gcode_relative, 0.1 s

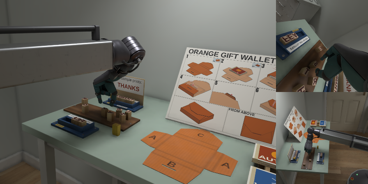R 775 -236 64, 20 -3 -98, 17 99 0, 16, tips 15 23 122, 15 72 123, 6 36 86, -9 31 78, -18 32 70. Base. Camera 82 -575 343, 91 29 -29, 31 -95 6

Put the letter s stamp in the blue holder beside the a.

G91 G1 X-0.2 Y-0.3 Z-1.8 A0.0 B0.0 C0.0 S15.9
